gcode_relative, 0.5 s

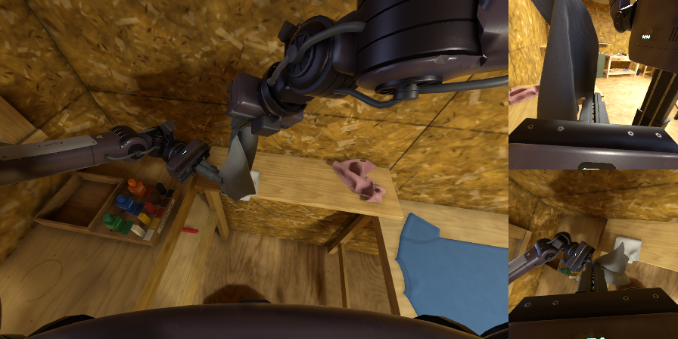R 440 31 1387, 45 49 -74, 24 -87 -43, 2. L 423 87 1233, -50 -86 -9, -87 50 -1, 2. Base. Head 0 52. Camera 132 2 1635, 62 0 -79, 0 -100 0

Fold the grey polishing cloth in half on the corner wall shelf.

T1 G91 G1 X7.3 Y-31.3 Z-26.0 A6.2 B6.9 C-13.2 S0.0
T2 G91 G1 X5.2 Y-15.6 Z22.4 A13.6 B-11.4 C5.1 S0.3
